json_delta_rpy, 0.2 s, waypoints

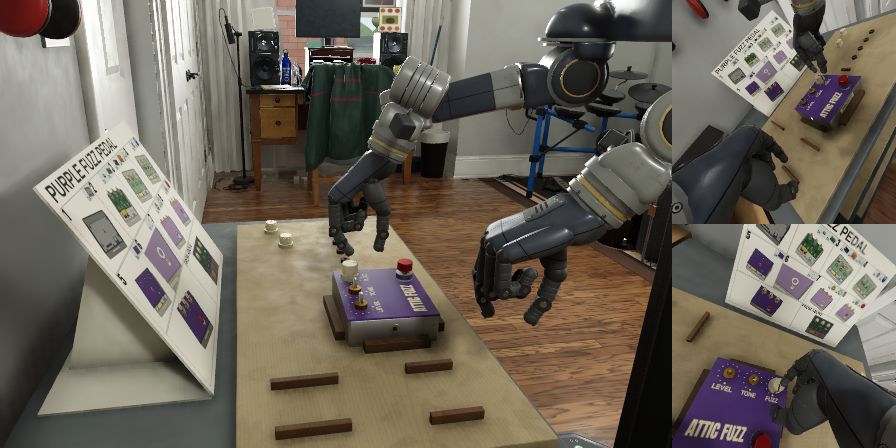R 503 -15 114, -18 13 -98, 94 -28 -21, 16, tips 15 26 124, 15 69 125, 6 43 74, -10 41 66, -21 39 60. L 397 226 131, 3 -1 -100, -91 42 -3, 16, tips 15 -25 124, 15 -69 126, 6 -43 74, -10 -40 66, -21 -39 59. Base. Camera 669 680 405, -17 -93 -34, -99 17 1

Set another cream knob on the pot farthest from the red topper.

{"right": {"position": {"x": 26.9, "y": -73.3, "z": 5.7}, "rotation": {"roll": -2.3, "pitch": -3.3, "yaw": -18.1}, "grip": 0.20, "thumb": {"thumb_x": 0.0, "thumb_y": -3.0, "thumb_z": 0.0}, "index": {"index_x": 0.0, "index_y": 1.3, "index_z": 0.1}, "middle": {"middle_x": 0.1, "middle_y": -0.1, "middle_z": -0.4}, "ring": {"ring_x": 0.0, "ring_y": -0.1, "ring_z": -0.3}, "little": {"little_x": 0.1, "little_y": -0.5, "little_z": 0.0}}, "left": {"position": {"x": 0.1, "y": 0.4, "z": -0.4}, "thumb": {"thumb_x": -0.1, "thumb_y": -0.1, "thumb_z": 0.0}, "index": {"index_x": -0.4, "index_y": 0.1, "index_z": -0.2}, "middle": {"middle_x": -0.1, "middle_y": -0.4, "middle_z": -0.5}, "ring": {"ring_x": -0.1, "ring_y": -0.4, "ring_z": -0.2}, "little": {"little_x": 0.3, "little_y": 0.0, "little_z": 0.0}}, "base": {"forward": -0.7, "left": 0.0, "turn_left": 0.0}}
